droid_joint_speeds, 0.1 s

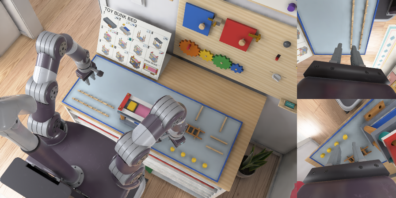R joints 20 15 41 114 2 10 8, 315 -278 836, -1 1 -100, 49 87 0, 37. L joints 10 30 15 114 0 21 70, 399 248 869, 0 0 -100, -98 18 0, 30. Torso joints 686. Base. Camera -105 -379 2188, 38 21 -90, 47 -88 -1

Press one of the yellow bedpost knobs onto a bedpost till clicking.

[0.06, 0.49, 0.35, -0.47, 0.30, -0.37, -0.36, 0.60, 0.00, 0.00, 0.00, 0.01, 0.00, 0.00, 0.00, 0.69, 0.000, 0.000, 0.000, 0.00]
